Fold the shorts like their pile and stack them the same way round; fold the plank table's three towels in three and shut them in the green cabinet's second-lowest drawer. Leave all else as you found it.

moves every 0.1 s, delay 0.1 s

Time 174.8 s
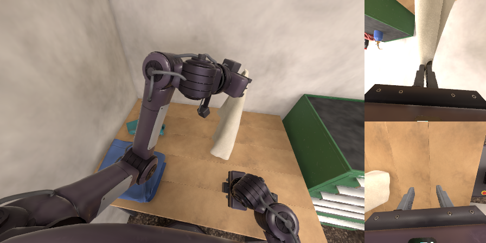C548 R545651292504595529486530406050e566619193 L545561345570538561435500576005e466602294 E509549

hold
hold
hold
hold
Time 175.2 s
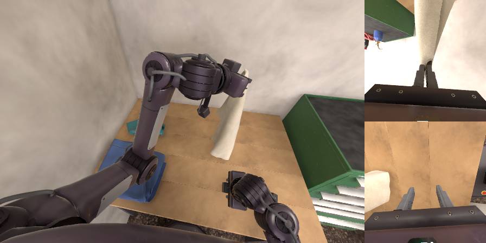C548 R545651292504595529486530406050e566619193 L545561345570538561435500576005e466602294 E509549

hold
hold
hold
hold
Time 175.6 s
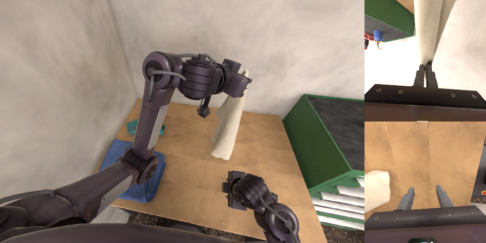C548 R545651292504595529486530406050e566619193 L545561345570538561435500576005e466602294 E509549

hold
hold
hold
hold
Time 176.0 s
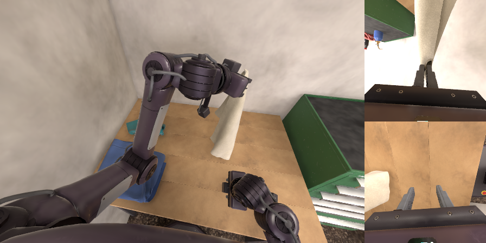C548 R545651292504595529486530406050e566619193 L545561345570538561435500576005e466602294 E509549

hold
hold
hold
hold
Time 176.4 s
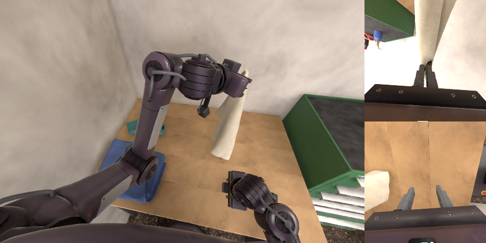C548 R545651292504595529486530406050e566619193 L545561345570538561435500576005e466602294 E509549

hold
hold
hold
hold
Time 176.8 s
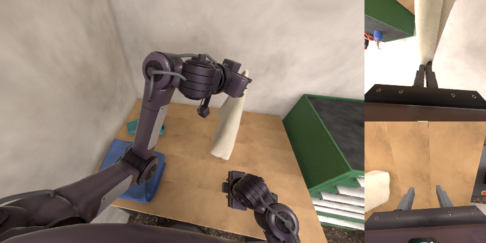C548 R545651292504595529486530406050e566619193 L545561345570538561435500576005e466602294 E509549

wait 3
R499498499 L499497498
R499493499e498495501 L499493498e498495500
R500487499e499487501 L499486499e497488500
R499481499e499482501 L498480498e498482500
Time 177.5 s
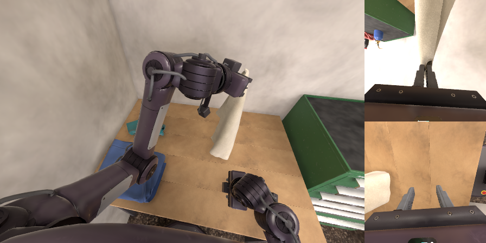C549 R545651292504595529486530406050e565620193 L545560345570537561435500576005e466603294 E509549

R499476499e496481502 L498475498e502477502
R499473499e494481502 L498473498e504475503
R499475499e495481502 L499475499e502476502
R499479499e498480501 L499478499e500479500
